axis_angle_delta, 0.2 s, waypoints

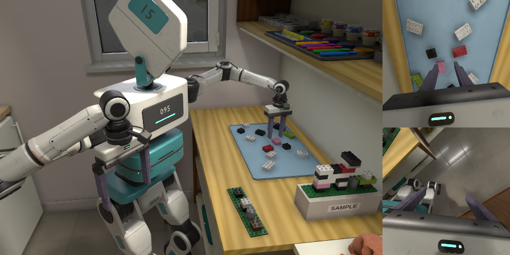R 278 -290 263, 0 0 -100, 0 -100 0, 128. L 317 611 64, 0 0 -100, -59 -81 1, 50. Base. Camera 822 -655 775, -58 68 -45, 77 64 -2

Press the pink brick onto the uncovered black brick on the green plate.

right position: 0.0 -0.1 0.0
left position: -0.7 2.8 -1.0; rotation: 0.86 -0.14 0.49 0.7
base: 0.0 0.0 0.0
